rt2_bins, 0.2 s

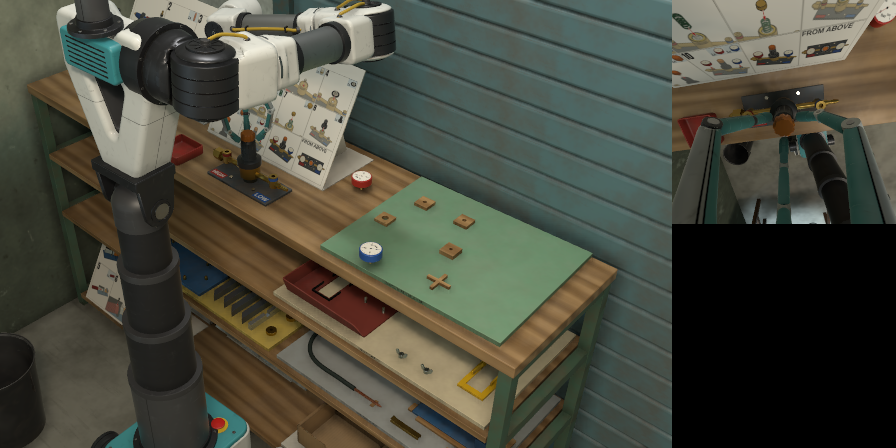R 426 136 985, 0 0 -100, -66 -75 0, 41, tips 0 -27 199, 24 13 199, -23 13 200. Base. Camera -761 -1120 1971, 62 52 -59, 64 -77 1

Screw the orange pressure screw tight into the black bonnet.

0 128 128 128 128 128 128 195 128 128 128 128 128 128 128 128 128 128 128 128
